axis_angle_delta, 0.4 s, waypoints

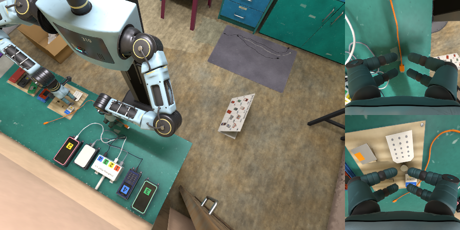R 268 -230 847, 8 0 -100, 21 98 1, 16, tips 19 -16 109, 19 16 109, -19 16 109, -19 -16 109. L 261 83 840, 0 0 -100, -95 31 0, 16, tips 19 16 109, 19 -16 109, -19 -16 109, -19 16 109. Base. Camera 424 477 1774, -30 -13 -95, -38 93 -1

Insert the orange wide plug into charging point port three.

right position: 10.8 -2.6 -0.6; rotation: 0.05 -0.02 -1.00 31.6; gripper: 1.6; index: 0.0 0.0 0.0; middle: 0.0 0.0 0.0; ring: 0.0 0.0 0.0
left position: 0.0 0.0 0.0; gripper: 1.6; thumb: 0.0 0.0 0.0; index: 0.0 0.0 0.0; middle: 0.0 0.0 0.0; ring: 0.0 0.0 0.0
base: 0.0 0.0 0.0
